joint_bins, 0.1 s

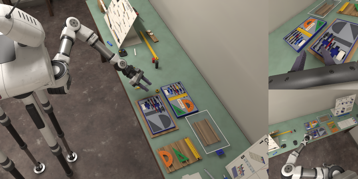R joints -69 108 123 121 12 -5 75, 753 10 879, 61 -53 -58, -65 -76 1, 46. Torso joints 652. Base. Camera 322 -977 2186, 20 59 -78, 94 -34 -1

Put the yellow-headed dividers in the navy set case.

125 129 129 135 118 112 131 106 128 128 128 128
